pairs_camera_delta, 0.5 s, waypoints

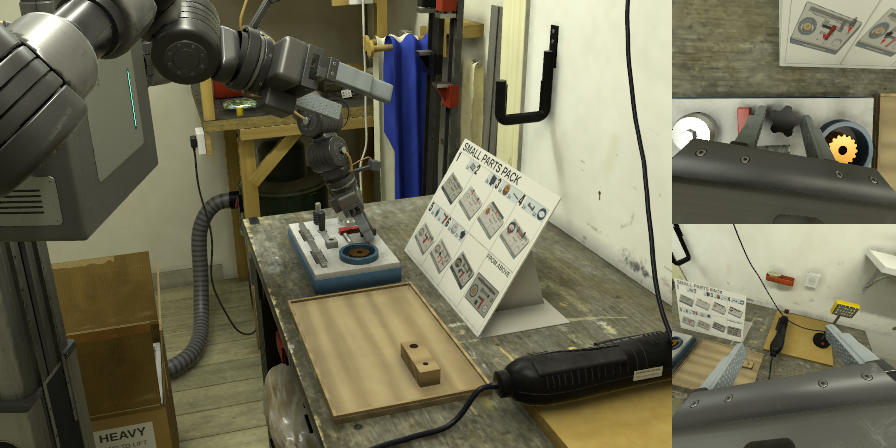R 22 -145 851, 86 24 45, 47 -3 -88, 110. L 74 16 1683, 45 82 35, 3 38 -92, 49. Camera 722, -4 -92 -38

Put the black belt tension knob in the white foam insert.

R: position x=+1 y=+0 z=+0 rotation rx=+0.0 ry=-0.1 rz=+0.0 | L: position x=-1 y=-19 z=-7 rotation rx=-0.4 ry=+0.0 rz=+0.0
